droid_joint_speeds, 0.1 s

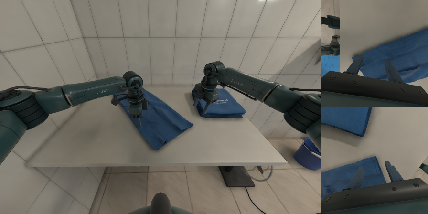R joints 88 31 -83 65 -95 89 95, 606 -208 941, 10 4 -99, -87 -48 -11, 59. L joints 89 26 -90 83 -93 87 -32, 528 100 921, 5 -2 -100, 100 2 5, 60. Torso joints 358. Base. Head 0 36. Camera 117 0 1302, 81 0 -59, 0 -100 0

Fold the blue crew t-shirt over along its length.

[-0.07, -0.14, -0.05, -0.09, -0.02, -0.02, -0.05, 0.46, -0.08, -0.12, -0.01, 0.12, -0.04, -0.06, 0.82, 0.45, 0.000, 0.000, 0.000, 0.00, 0.00, 0.00]
